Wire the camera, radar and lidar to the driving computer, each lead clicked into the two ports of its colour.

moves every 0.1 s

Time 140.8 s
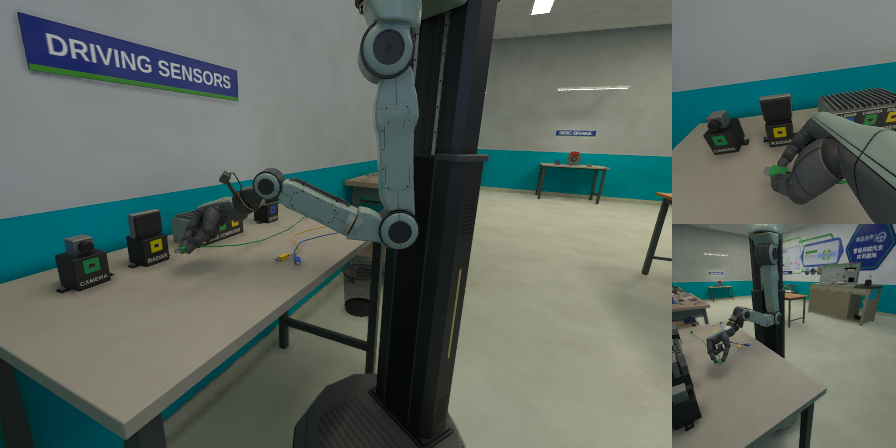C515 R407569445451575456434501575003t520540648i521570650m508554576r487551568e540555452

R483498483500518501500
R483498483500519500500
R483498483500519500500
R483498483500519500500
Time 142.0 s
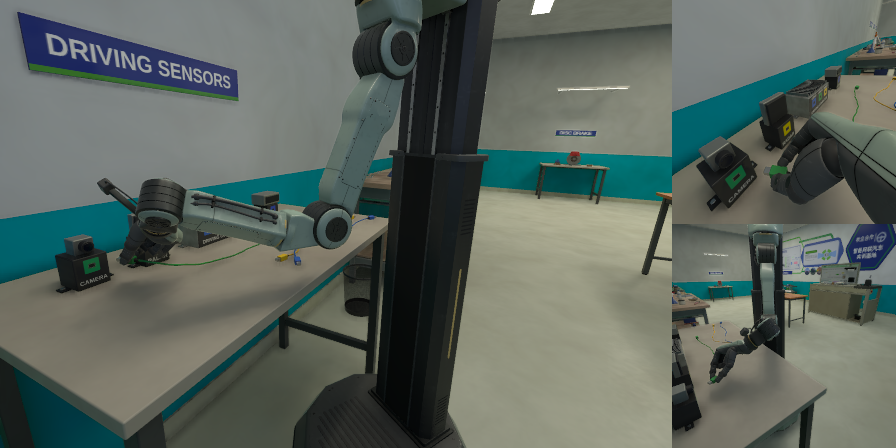C515 R385569423433574510514500599003t521540648i521570650m508554576r487551568e495550433

R488504477499518499500
R488505480499517499500
R489506483500515499500
R489504489500513499500
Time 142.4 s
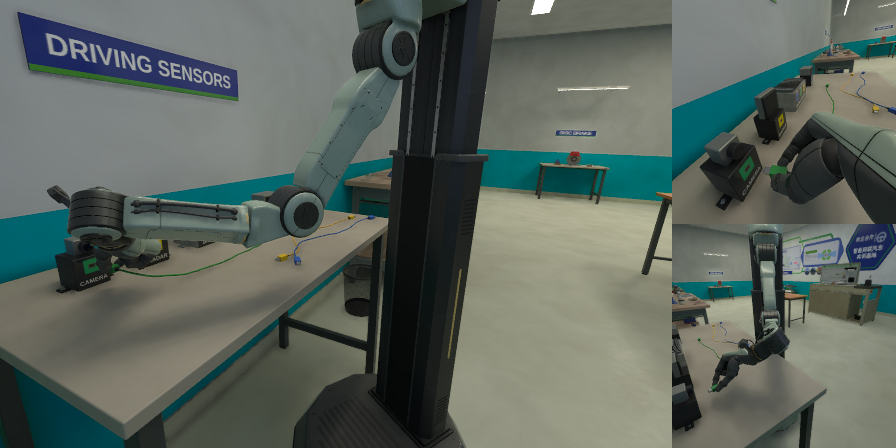C515 R380571416437574524536500593003t521540648i521570650m508554576r487551568e479539420

R488503496499510499500
R490502501499507500500
R493501502500504500500t503513496i502487495r500501499
Rt503508498i501492498
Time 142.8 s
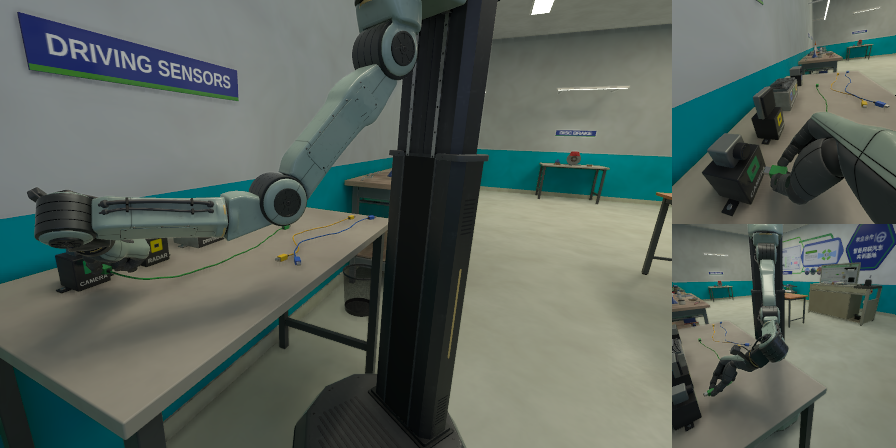C515 R375572416441574532547500588004t521540648i521570650m508554576r486552567e470532416

R499500500t502507498i501493498
hold
hold
hold
R497500502499500499500
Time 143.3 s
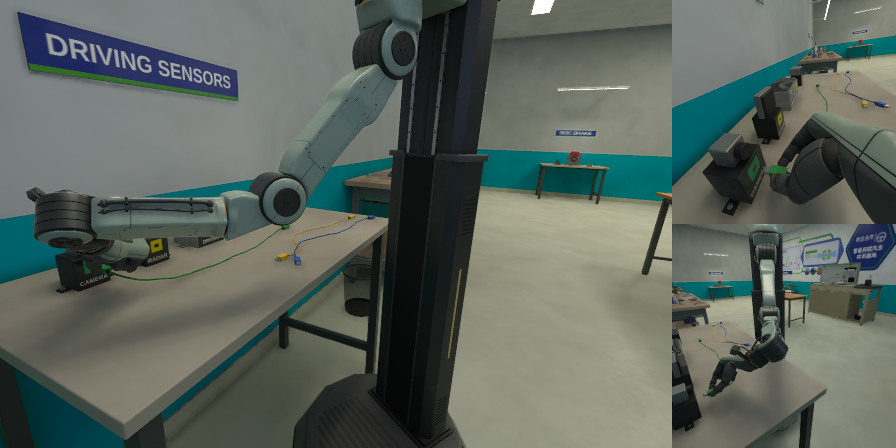C515 R375572416441574532547500588004t522539648i521571650m508554576r486552567e470531416

R493500503499500498500
R491499504499499498500
R492499504499499498500
R494499503
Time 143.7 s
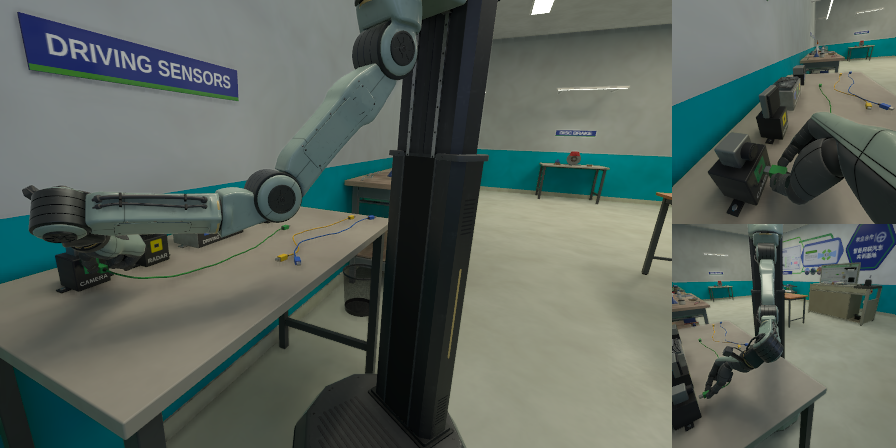C515 R372572418443576530546500589004t522539648i521571650m508554576r486552567e467530416

R495500502
R496500501
R495500501
R494500502
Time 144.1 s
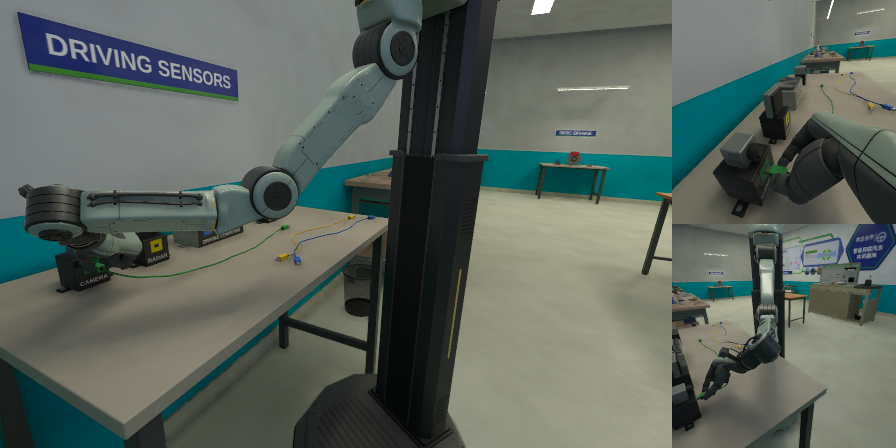C515 R370572419443577530546500589004t522539648i521571650m508554576r486552567e466528416

R494500502
R495500501t501509498i501490497
Rt502511497i502488496
Rt502513497i502486495
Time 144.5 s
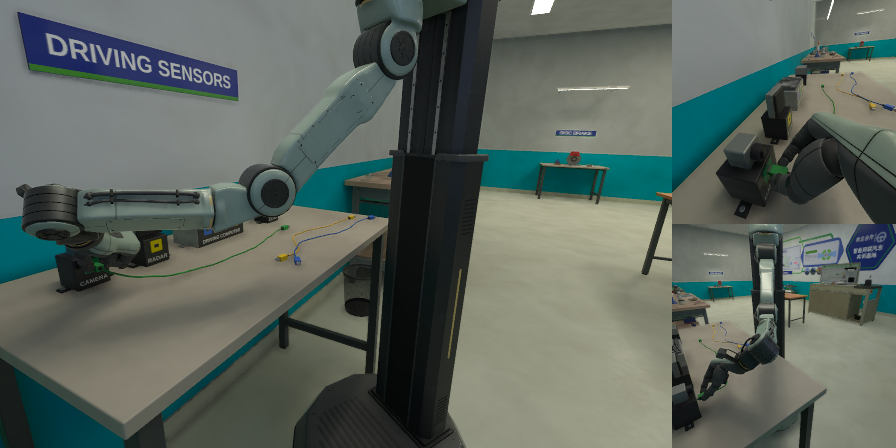C515 R369572419443577530546500589004t521540648i521571650m508554576r486552567e464527416

Rt503514496i503484494
Rt503519494i504479492r500499501
R494501500500502500500t504526490i505473488
R491501500500504500500t504527490
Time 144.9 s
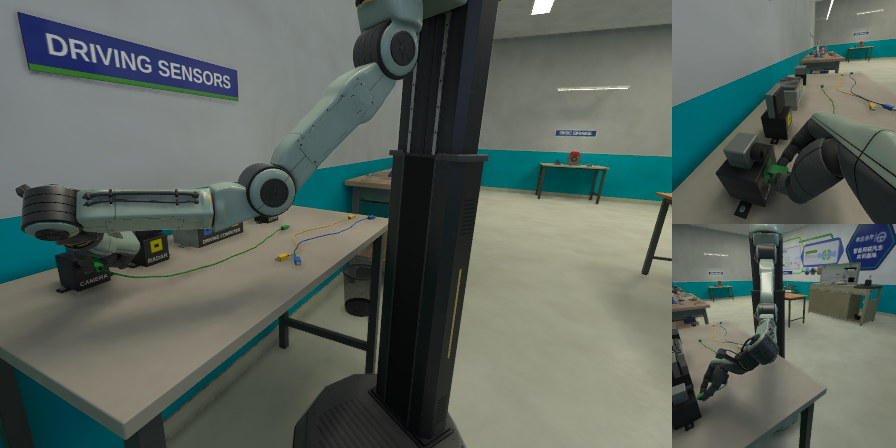C515 R369572419444577531547500588003t521541648i522570650m508554576r487551568e463526416

R489500500500505501500i505472487
R489500500499504501500
R490501501
R490501501
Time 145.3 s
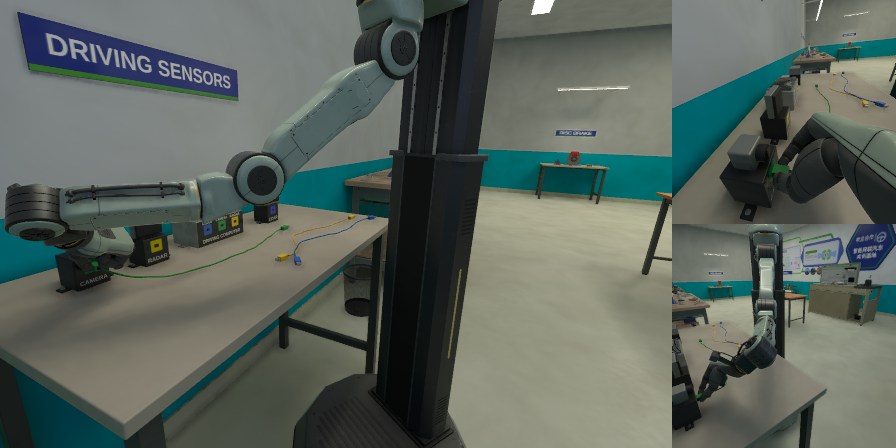C515 R367572419445577534552500585001t519543647i521572650m508554576r487551568e459521414

R490501501t504525490
hold
hold
hold
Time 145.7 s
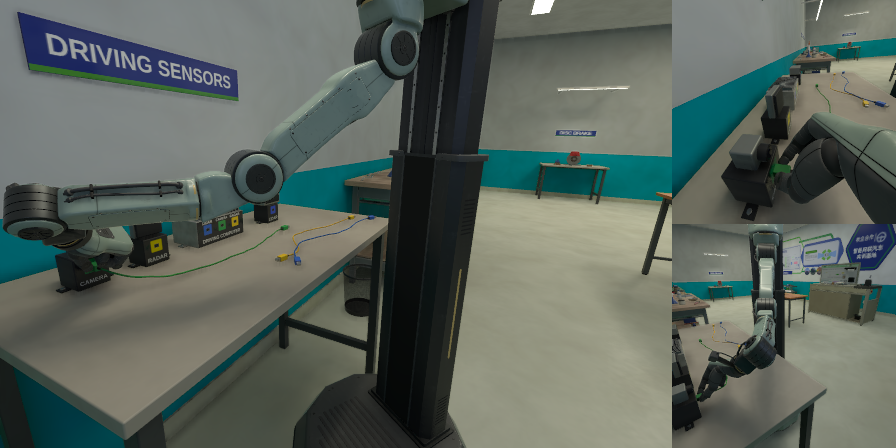C515 R366572419445577534553500585000t517544647i521573650m508554576r487551568e458520414

R497501501
R502501501
R502500501
hold
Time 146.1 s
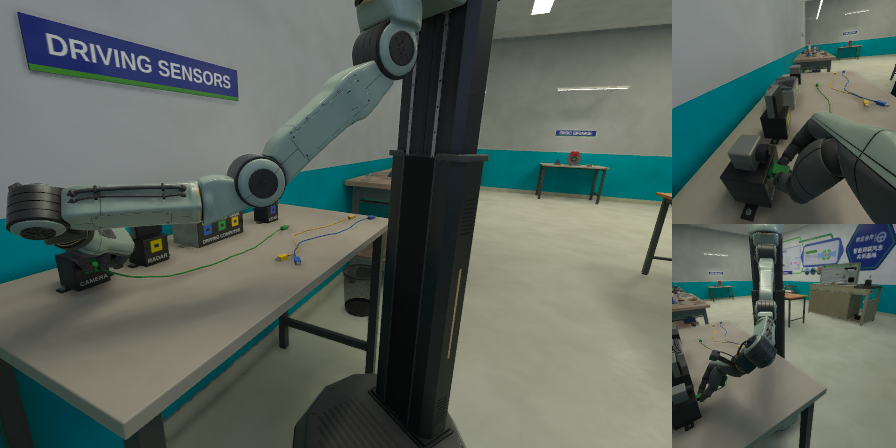C515 R367572419445577533552501585001t518543647i521572650m508554576r487551568e460522414

Rt504524490i505471488
hold
Rt503519494i503477492r500501499
Rt502520493i500477491
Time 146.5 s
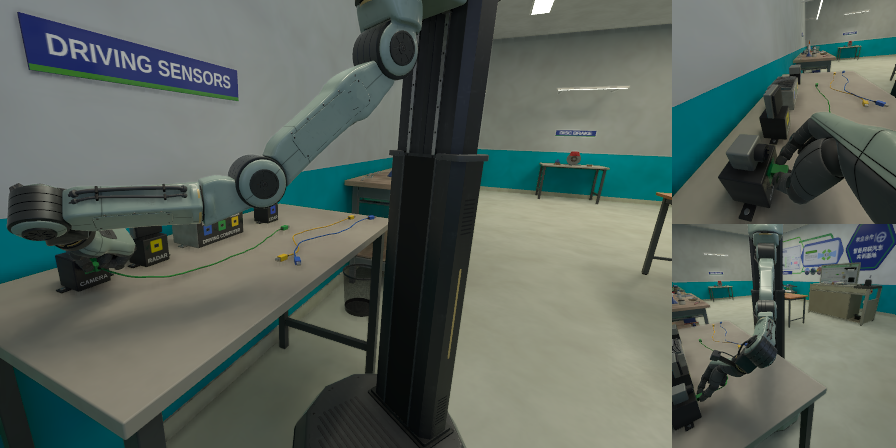C515 R367572419445577533552501585001t519543647i525572651m508554576r486552567e460523414

Rt502523491i501474489
Rt504517494i503481493m500500499
Rt503510497i502488496
Rt501503499i501496499
Rt499500500i499500500m500500501
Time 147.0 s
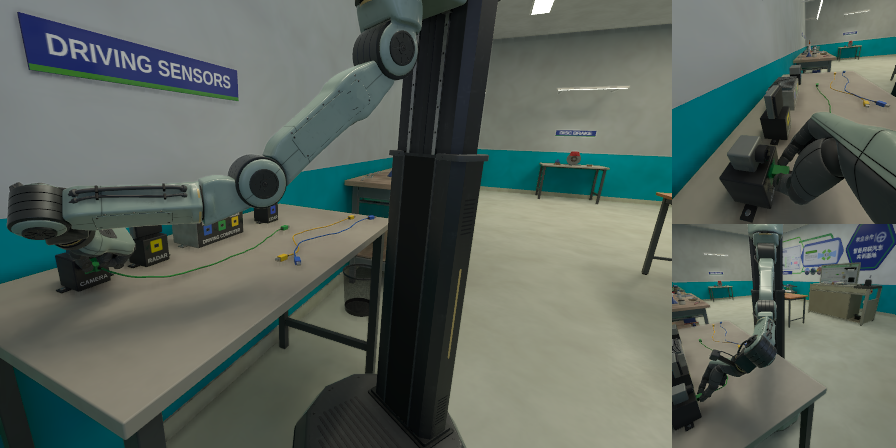C515 R367572420445576533552501585003t517541648i522572651m508554575r486552567e460522414

Rt500499500i500501500
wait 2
Rt500498500i500502500
Rt501493500i499507499m500499503r500498504
Rt502489501i499511499m500499504r500498506
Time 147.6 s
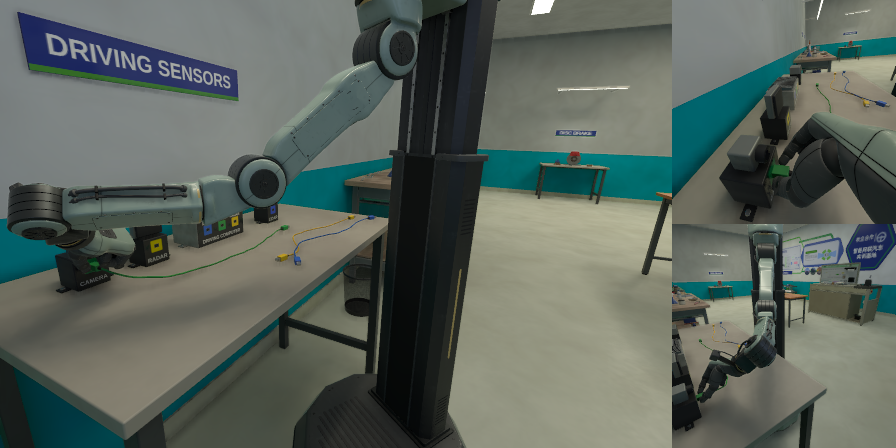C515 R367572420445577533552501585011t518536648i521578650m508553578r487551569e460522414

Rt501488501i498511500m500499509r500499506
Rt501491501i499508500r500499507
Rm500500507r500499506
Rm500499504r500498505
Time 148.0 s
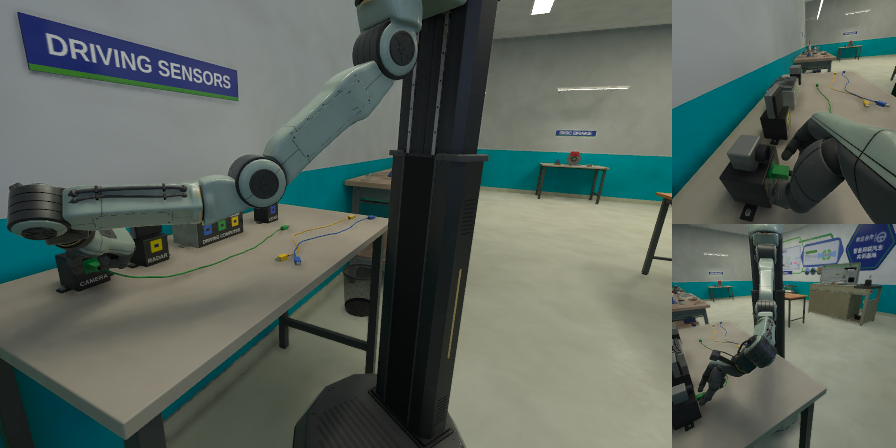C515 R367572420445577533552501585026t519525649i520588650m508553587r487549578e460522414

Rm500500503
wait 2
R501499500
R503496499
R506492498500499499500
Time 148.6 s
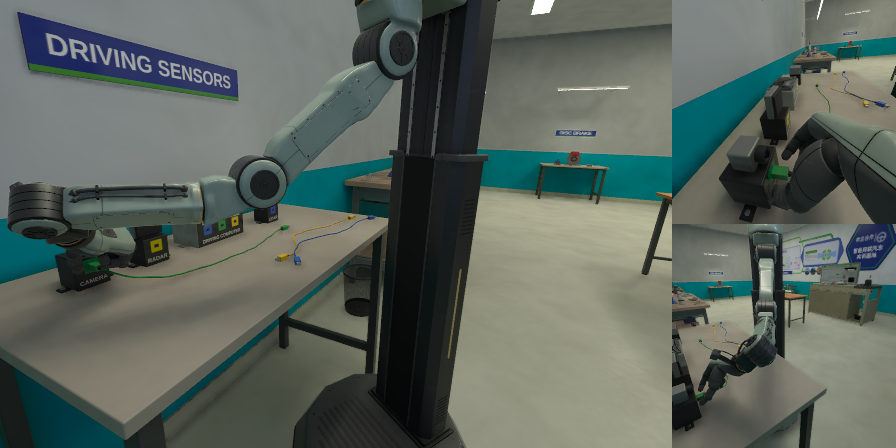C515 R368571419445577533552501585027t519524649i520589650m508553589r487548579e461523415

R511487502500498498500
R515485506499496498500m500500501
R516485510498495498500
R516487516498494496500
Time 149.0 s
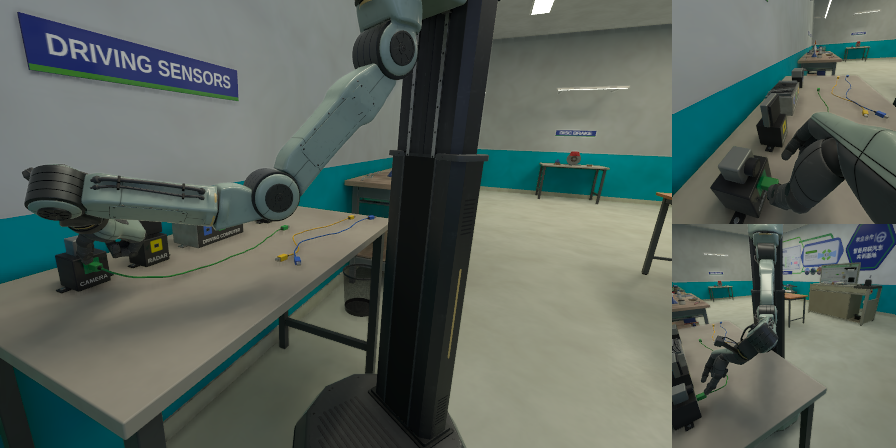C515 R374565421445579528547501588027t519524649i520589650m508552590r487548579e468531418

R516491523498492495500
R517493527498491495500
R519493532498490494500
R521494538498488493500
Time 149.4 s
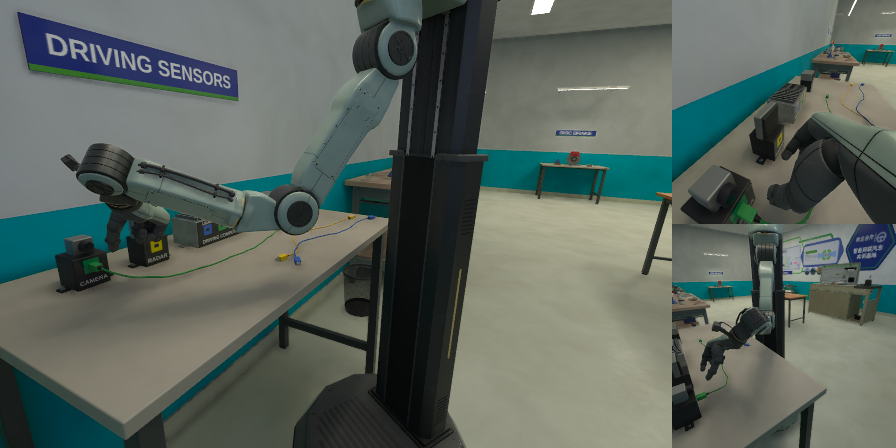C515 R382561431449584517534502594027t519524649i520589650m508552590r487548579e478541428

R522495543499487492500
R522496545500486491500
R523497545501486490500
R523498545502486489500
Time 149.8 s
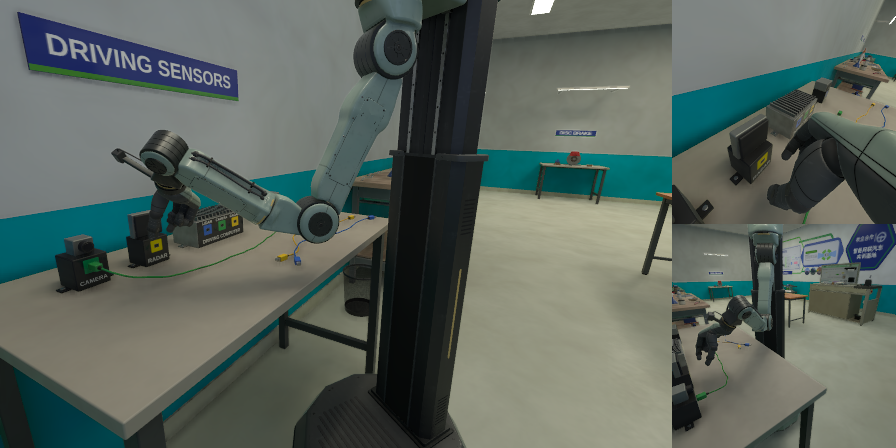C515 R393560450459591505513501599027t519524649i520589650m508552590r487548579e489549440

R522498545503486489500
R522498544503487489500
R522499542504487488500
R521500541505487488500
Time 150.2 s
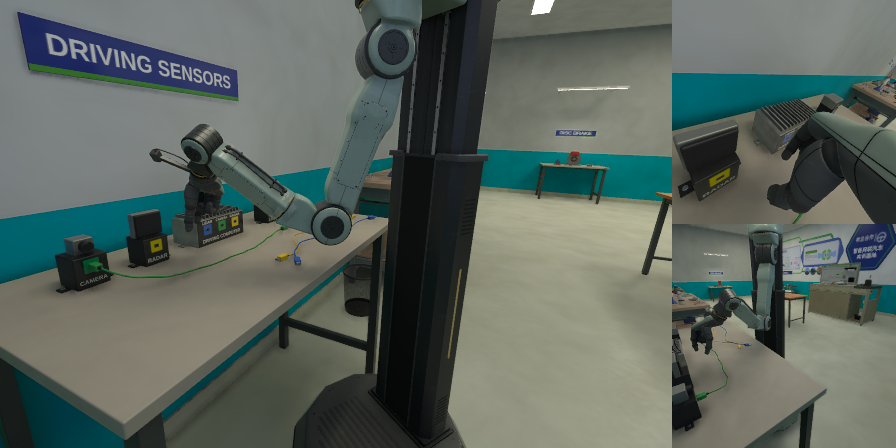C515 R405559468475597500492497600027t519524649i520589650m508552590r487548579e498552448

R521501541505487488500
R520501540505488488500
R520502539506488488500
R520503538507488488500
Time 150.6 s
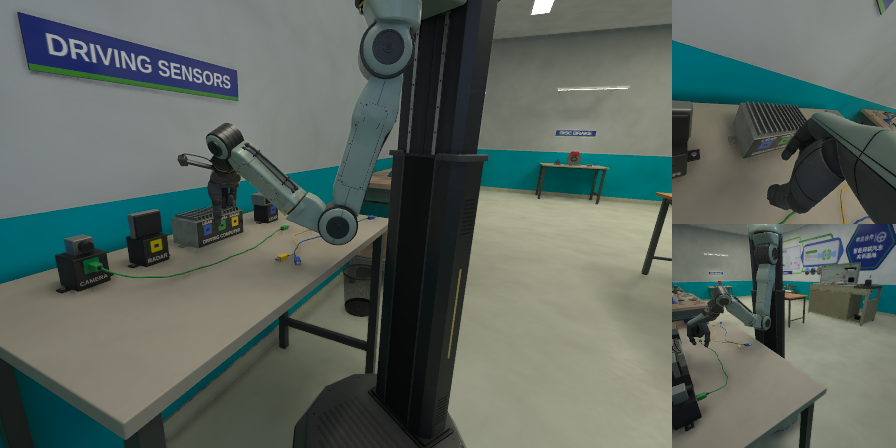C515 R415560486493600503472495596027t519524649i520589650m508552590r487548579e503554453

R520503538508488488500
R520504536508489488500
R519504536508489488500
R519505536508489487500
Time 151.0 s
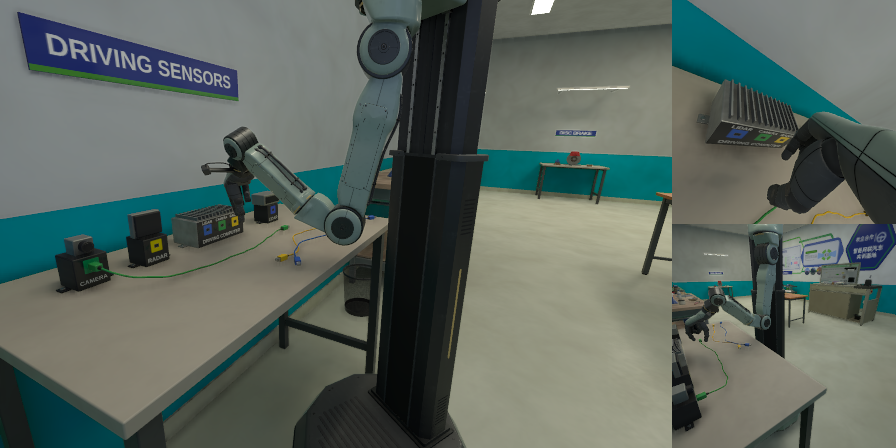C515 R425561500508599512456493590027t519524649i520589650m508552590r487548579e508555456

R519506535508489488500
R519506535508488488500
R519506534509488488500
R519508534509489489500
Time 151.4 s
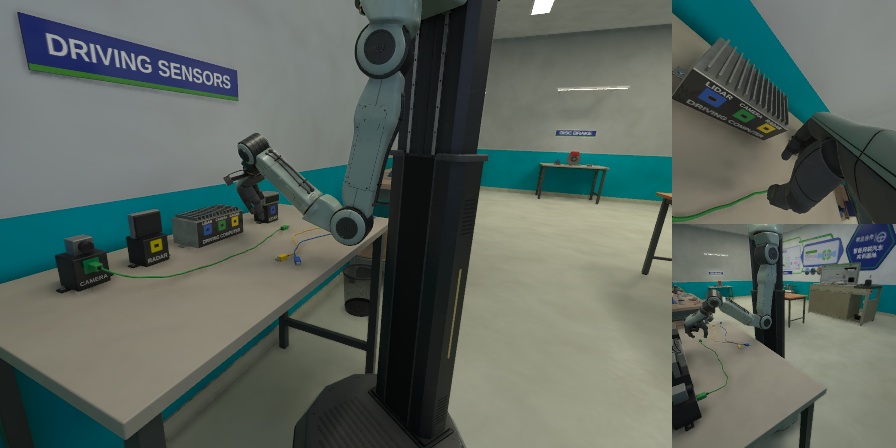C515 R436564518525593527437494578027t519524649i520589650m508552590r487548579e513555457

R519508533509489489500
R519509533510488489500
R519510532510489490500
R518510530509490491500
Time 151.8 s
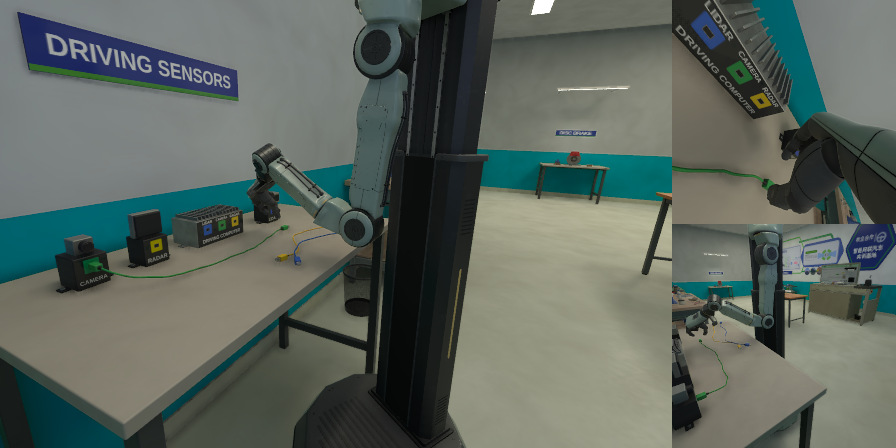C515 R445568533534583543424497565027t519524649i520589650m508552590r487548579e519556456

R515511526508490492500
R511513520506492494500
R507513513505494496500
R504511506
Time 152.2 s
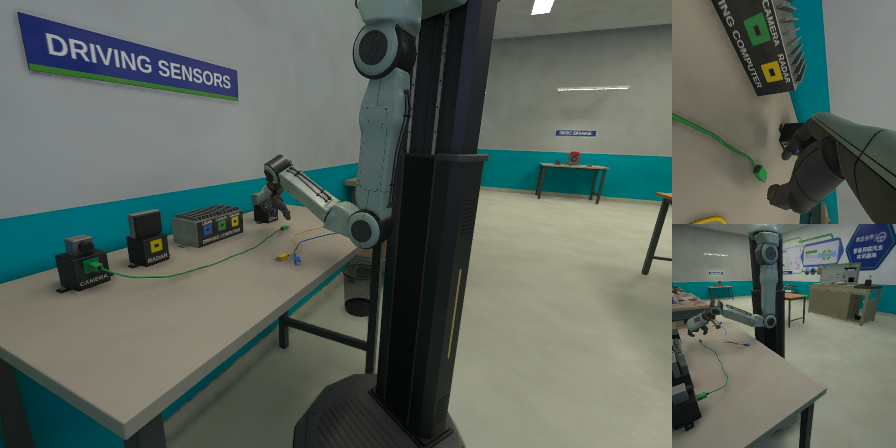C515 R451572542537576554417500556027t519524649i520589650m508552590r487548579e524556453

R501507501502498499500
R500503500
R500501500500500500500
hold
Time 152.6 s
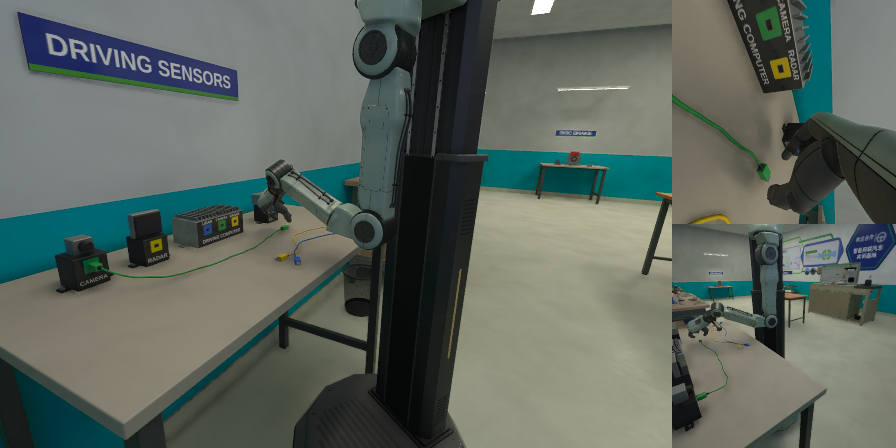C515 R451574543536574556416500554027t519524649i520589650m508552590r487548579e525556452

hold
hold
R501503501t501504500i500497500
R501507502500499500500t501506500i500496500
R501513504t500506500i500496500
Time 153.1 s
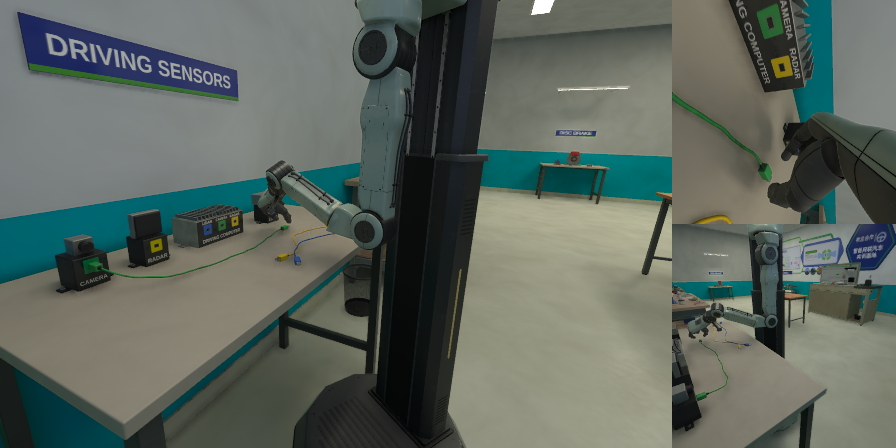C515 R451576544536574556416500554023t520528649i520586650m508552590r487548579e526556452

R502516505500498500500t500505500i500496500
R502515503t500505500i500495500
R501512501500498500500t500505500i500495500
R500507501t500505500i501495500
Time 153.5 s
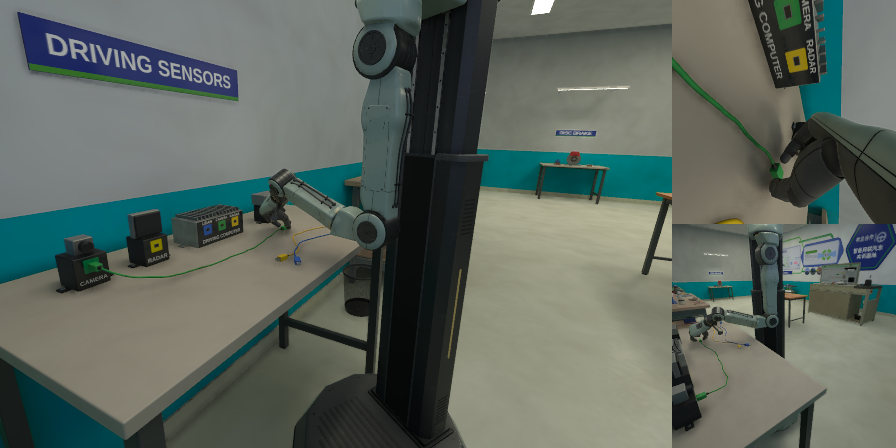C515 R452582545535574557414500552013t520534649i520581650m508552590r487548579e528556451

R500503501t500505500i501495500
Rt500505500i501495500
Rt499505500i500495500
Rt499505500i500495500
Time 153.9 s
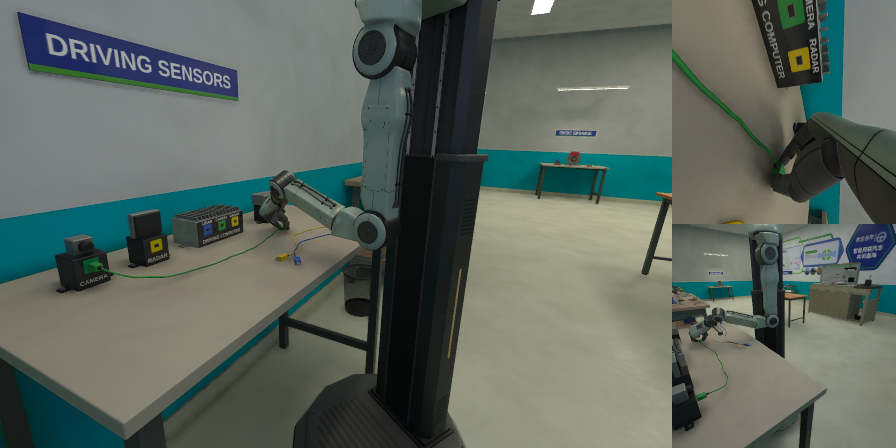C515 R452583545534574557414500551005t520540649i521576650m508552590r487548579e528556451

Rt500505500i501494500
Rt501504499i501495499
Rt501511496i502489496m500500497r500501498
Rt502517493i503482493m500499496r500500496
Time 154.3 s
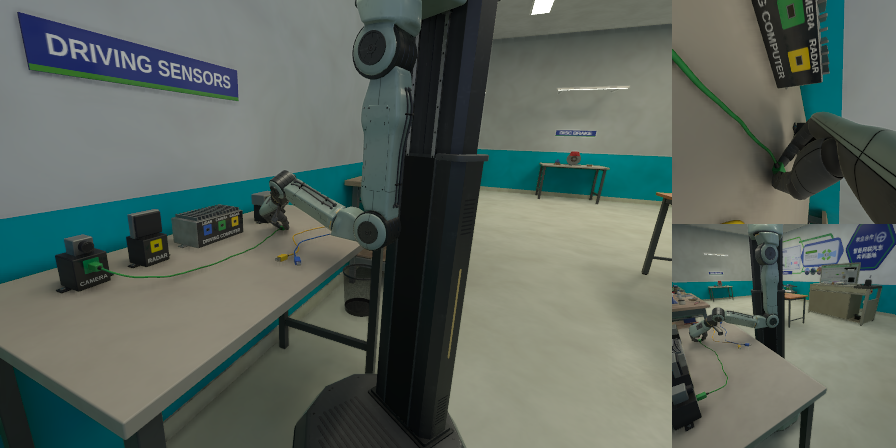C515 R452583545534574558414500551002t519543649i521574650m508553589r487548579e528556451

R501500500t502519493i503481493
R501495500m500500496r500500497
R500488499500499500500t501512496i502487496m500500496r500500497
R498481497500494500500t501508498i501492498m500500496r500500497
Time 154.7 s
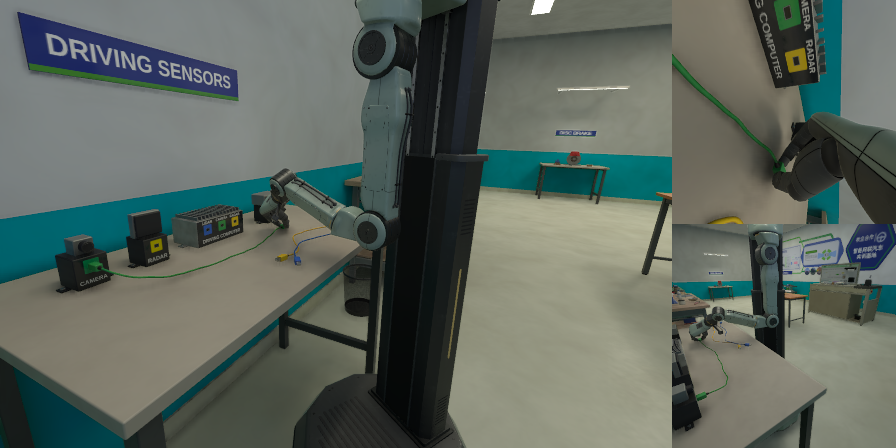C515 R452581545534574557414500551000t519543648i521573650m508552584r487548575e528556451

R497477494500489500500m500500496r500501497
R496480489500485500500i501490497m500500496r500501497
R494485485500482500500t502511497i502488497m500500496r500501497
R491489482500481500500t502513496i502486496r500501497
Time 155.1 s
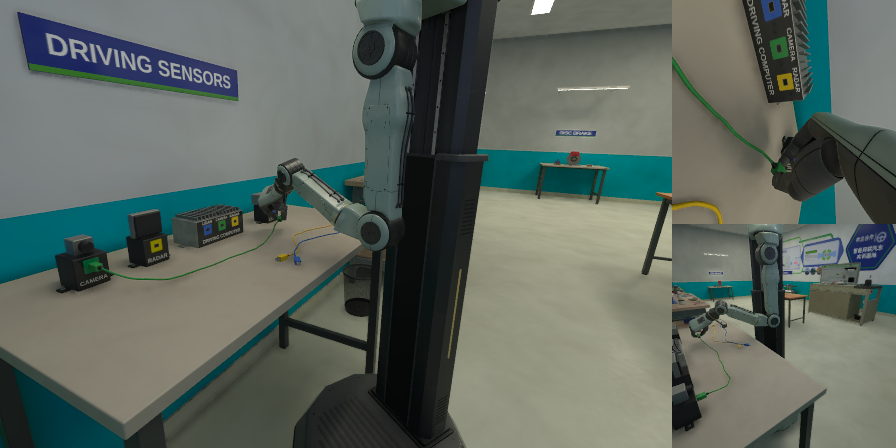C515 R450572541521574564405500531001t519542649i521573650m509552579r487549570e530556448

R490492481500481500500t502516495i503485495m500501498
R490495480500481500500t502518494i503484494r500502498
R490496480499481501500t502519493i503482493m500502498
R489496480499481500500i502482494
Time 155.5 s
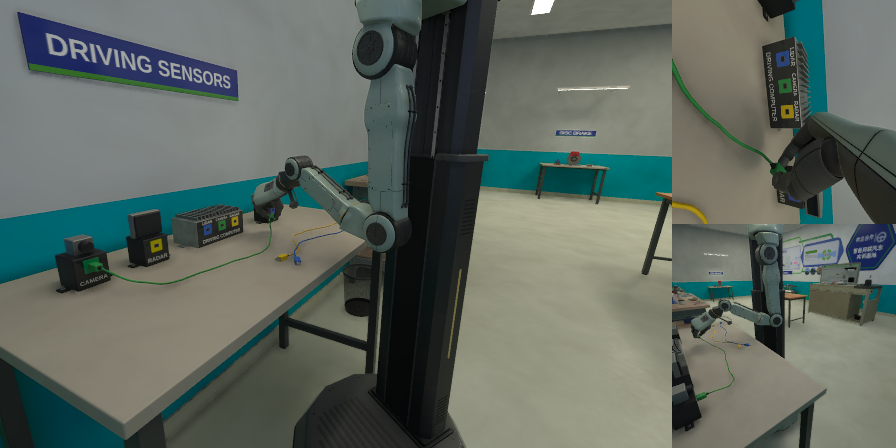C515 R444569533502574567400500502001t519543649i522573650m509554576r487552567e534556445

R489497480500481500500
R489498481500481500500
R490499481499481500500
R489499480499481500500
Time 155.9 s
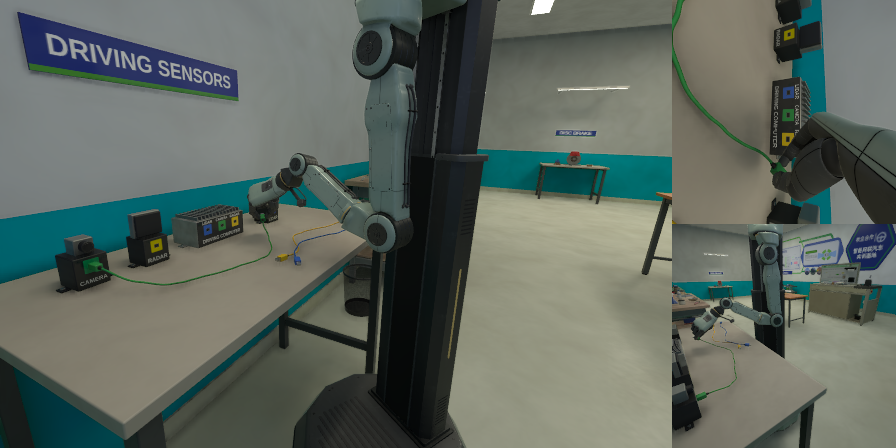C515 R438568524482574565404501473002t519543648i521573650m509554575r487552567e534556445

R489500481499481500500
R489502481499481500500
R489503481499481500500
R489503481499481500500
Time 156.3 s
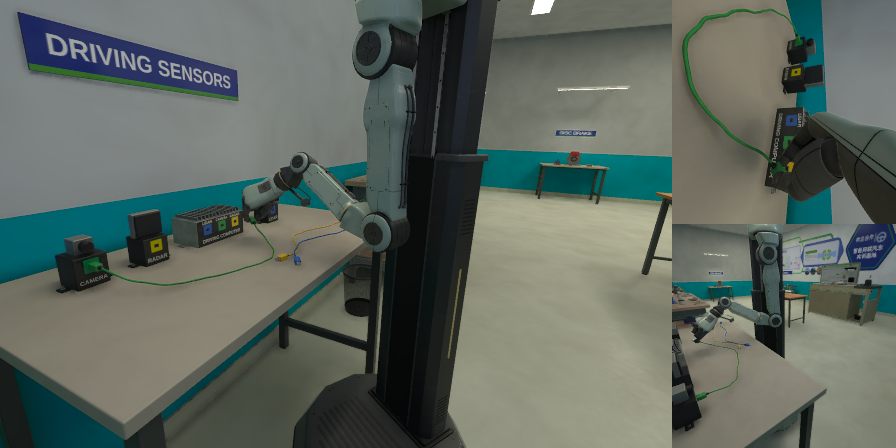C515 R432568515465574557415500447002t519543648i521573650m509554575r487552567e532556446

R489503482499481500500
R489504482499481500500
R489504482500481500500
R487504485500482500500
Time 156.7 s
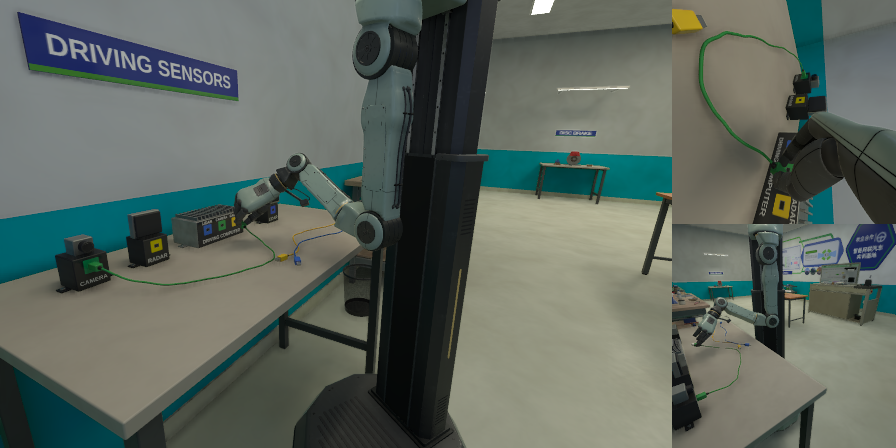C515 R426570507450574545434500425002t519543648i521573650m509554575r487552567e528556450

R487505489499484500500
R487504495499487499500
R488503500499490499500
R491501502500493500500t503515495i503484494
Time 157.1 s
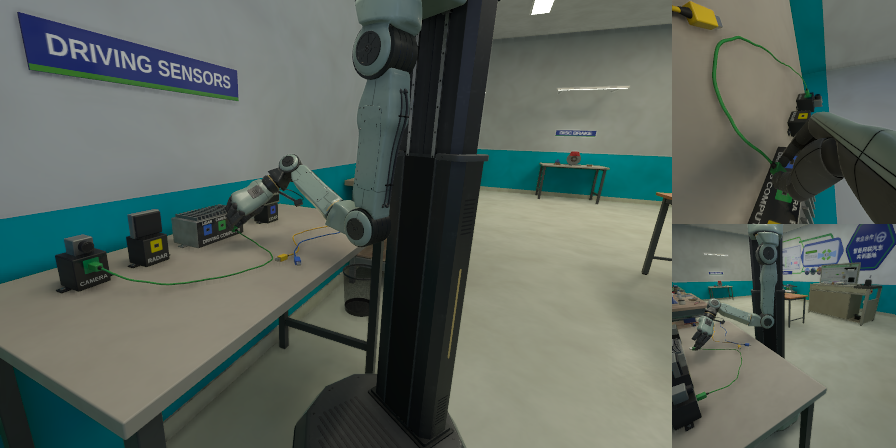C515 R419572504442574533451500413002t519543648i521573650m509554575r487552567e521556457

R495501502500496500500t502509498i502490497
R497500501t502507498i501492498
hold
Rt501509498
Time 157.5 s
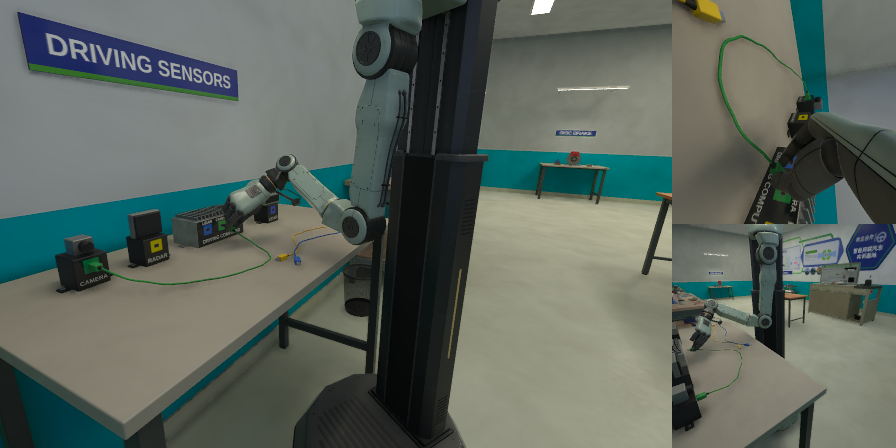C515 R418572504441574531454500411003t520542649i521574650m509554575r487552567e519556459

hold
hold
R499500501499499500500
R496499503498499499500
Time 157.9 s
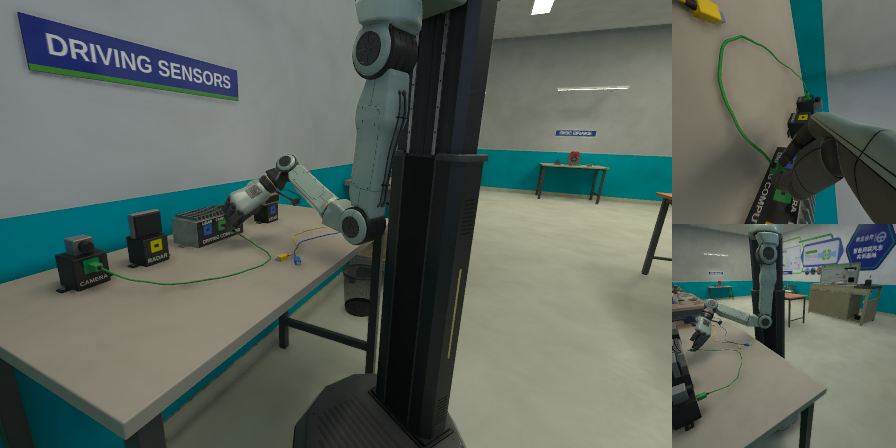C515 R418572504441575530454500411003t520543649i521574650m509554575r487552567e519556459

R493498506497500498500
R491498507496501498500
R492498506497501498500
R494499504498500499500
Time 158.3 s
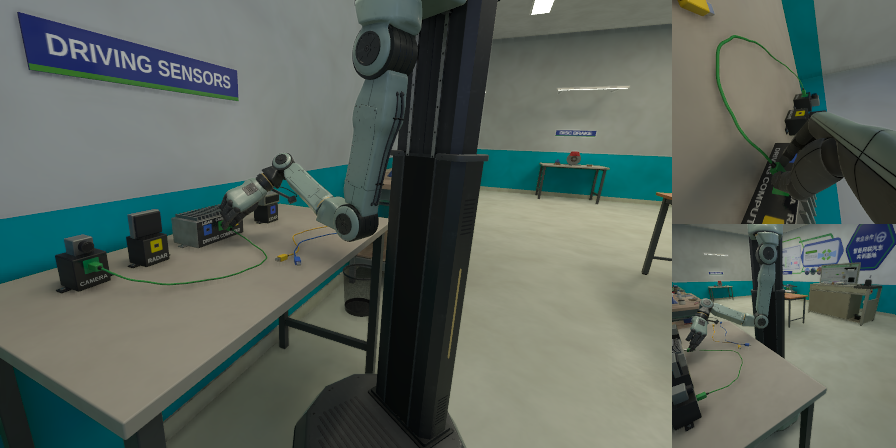C515 R414571507443578527454497411003t520543649i521574650m509554575r487552567e514555464

R496499502
R496499503t501509497i502490497
R497500504500500500500t500511496i502488496
R498501505t500513496i502486496
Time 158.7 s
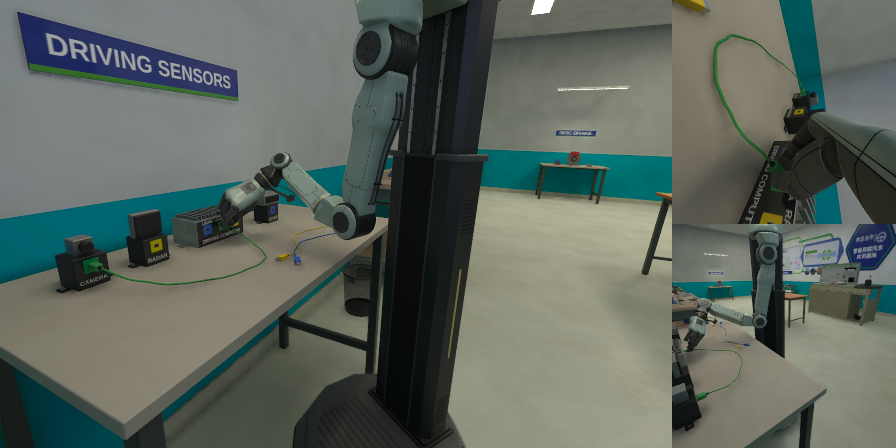C515 R413571508443578526454496411002t521542649i521573650m509554575r487552567e513554465

R498500503t500515495i502485495
R496500501t500517494i502484494
R494500502t501519493i503482493
R492500503i503482494
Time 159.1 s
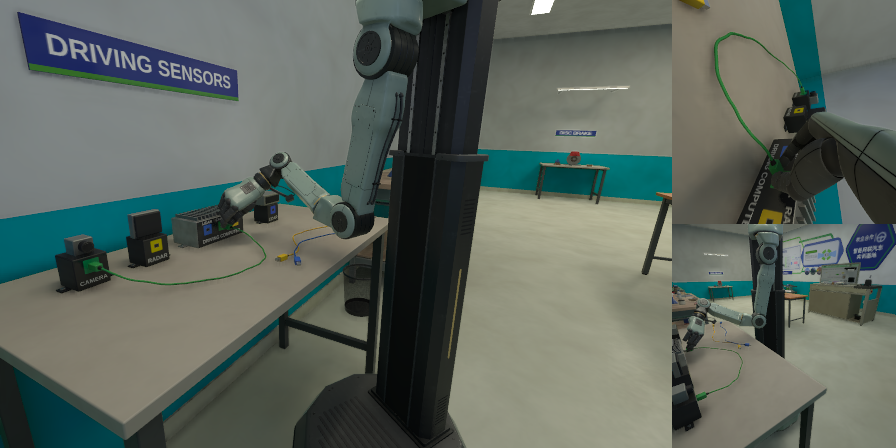C515 R412571509443578526454496411002t520542649i521572650m509554575r487552567e512554466

hold
hold
Rt501516495i503483495
Rt501518494i503481494
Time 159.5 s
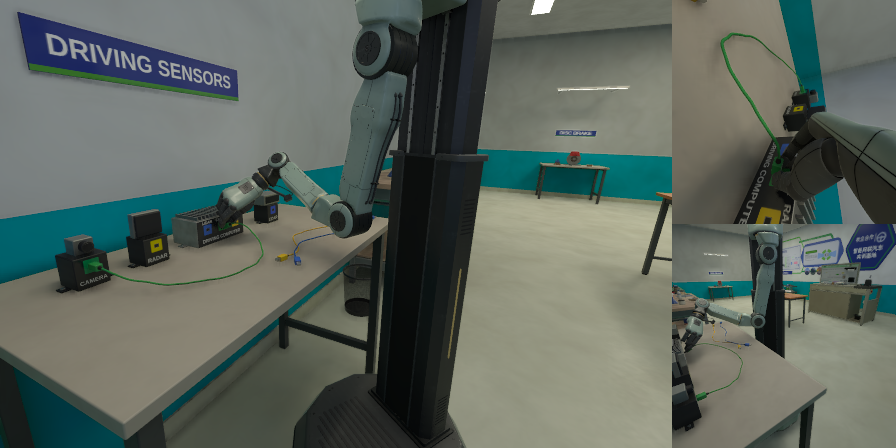C515 R411571510443578526454496411002t520543648i521573650m509554575r487552567e511554467

hold
Rt501513496i502487496
Rt500515495i502485495
Rt501517494i503483494
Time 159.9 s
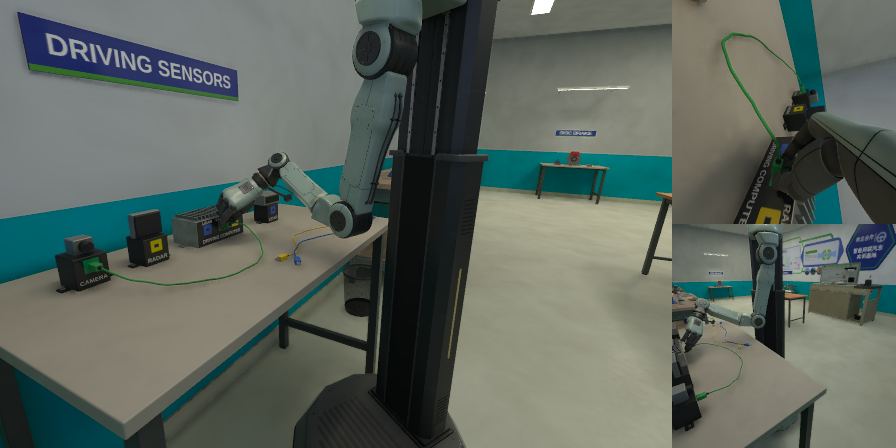C515 R411571510443578526454496411002t520543648i521573650m509554575r487552567e511554467

Rt501519493i503481493
hold
Rt501514495i502486495
hold
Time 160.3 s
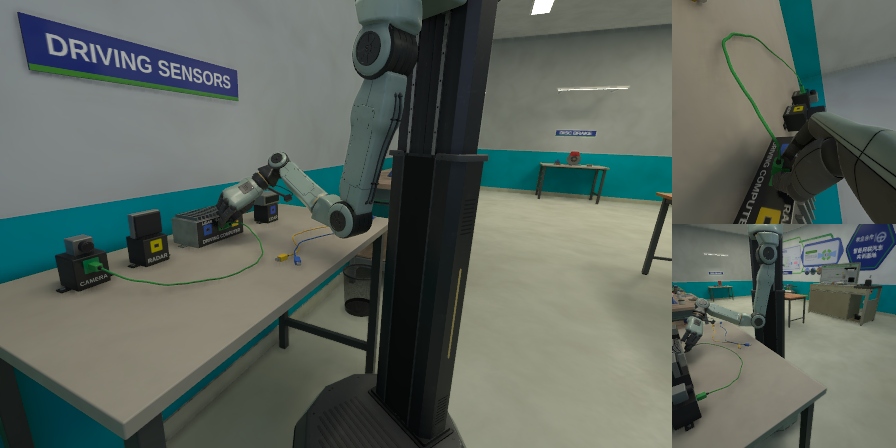C515 R411571510443578526454496411002t520543648i521573650m509554575r487552567e511554467

Rt502517495i503484495
Rt501513496i502488496
Rt501508498i501492498
hold
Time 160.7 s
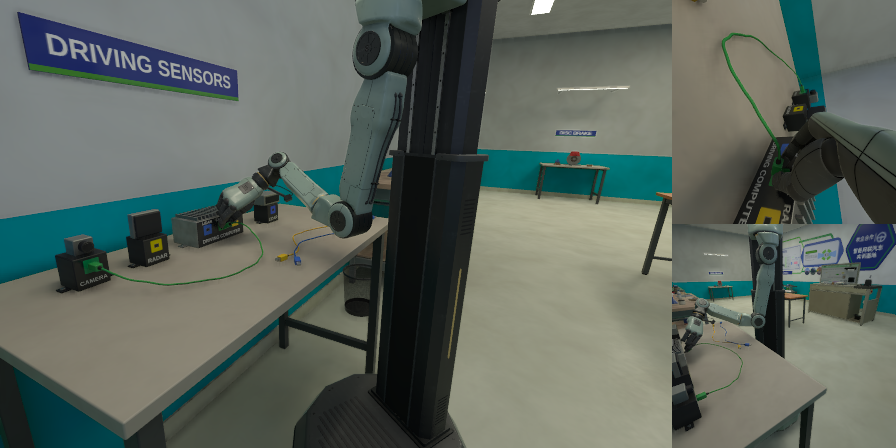C515 R411571510443578526454496411002t520542648i521573650m509554575r487552567e511554467

hold
hold
hold
hold
R502500499500501500500
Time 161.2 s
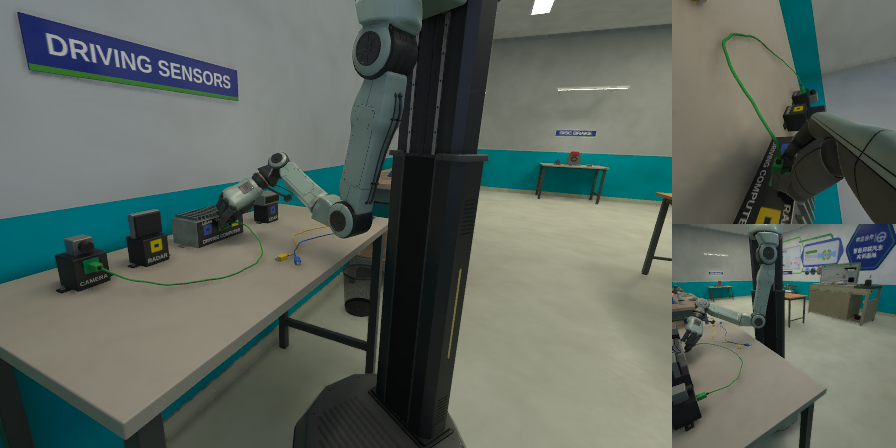C515 R411571510443578526454496411003t520542649i521573650m509554575r487552567e511554467

R506500498500502500500
R512501496501503501500t500508498i501492498
R517502495501504501500t500507498
R520504497501505501500i501493498m500500501
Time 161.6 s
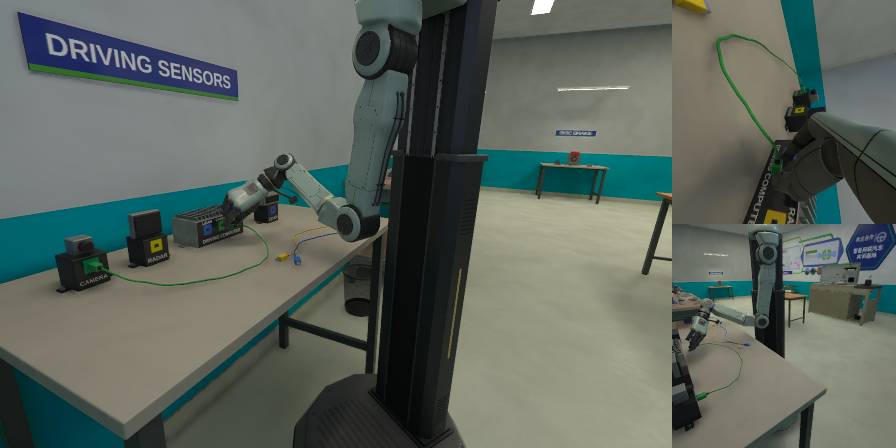C515 R417571508444577530449496414003t519542649i521573650m509554575r487552567e516555462

R521506500502505500500t501507498
R520507503502505500500
R519508504501505500500t501508498i501492498
R519508504501505501500t501507498i501493498r500500501
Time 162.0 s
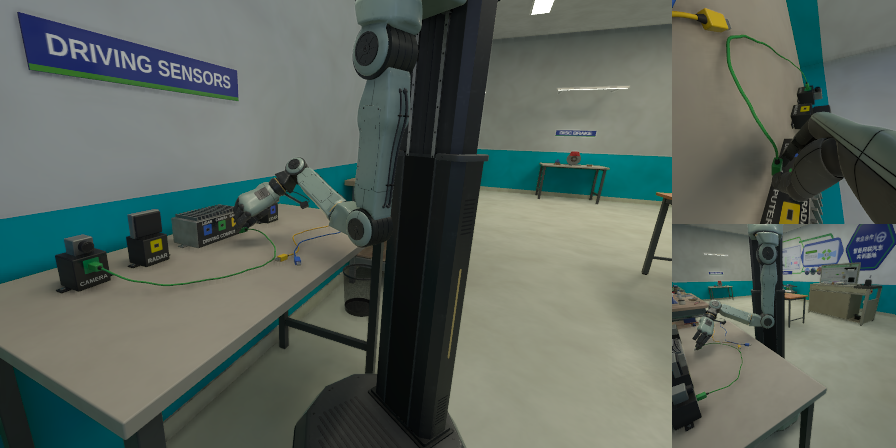C515 R426575509446576535443498418003t520542649i521574650m509554576r487552567e523556455

R519509503502506501500
R517511500502506500500m500499501
R515513496502505500500
R511513495502504500500
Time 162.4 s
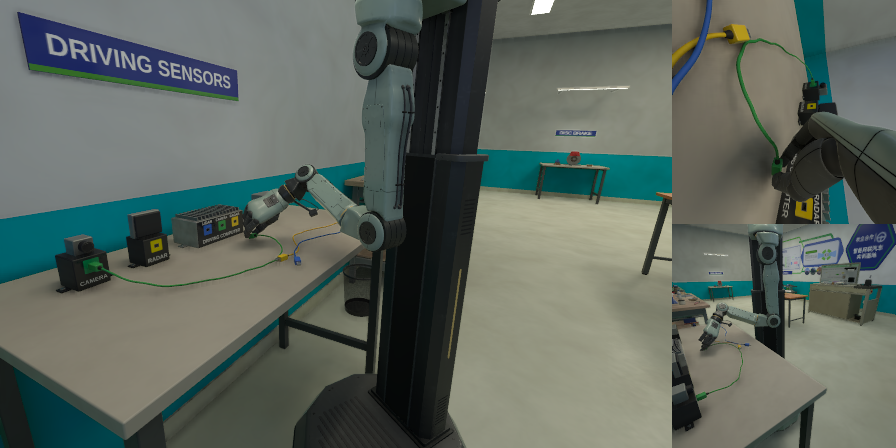C515 R432579509448575541437499422002t520542649i521574650m509554577r486552568e530556447

R508510495501503500500
R505507496501502500500
R503505497
R501503499500501500500t501508498i501492498
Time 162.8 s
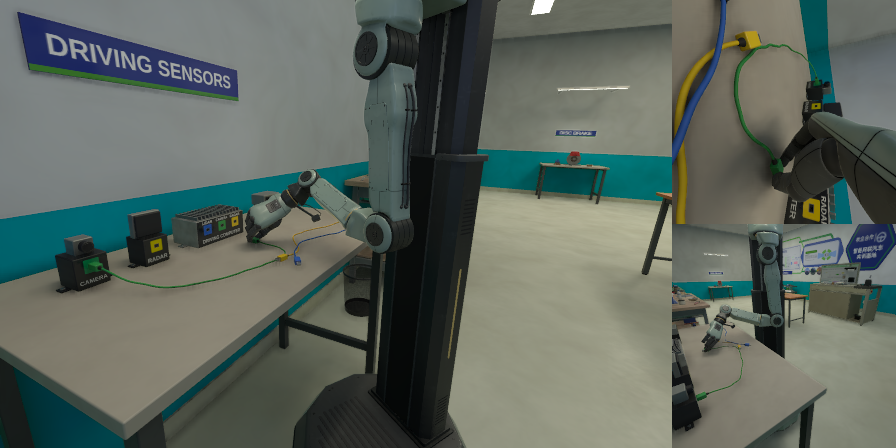C515 R435582507449574544434500424002t519542649i521573650m509553577r486552568e534555442

Rt501507498i501493498
hold
Rt501508498i501491498
Rt501505499i501495499
Rt500502500i500498500
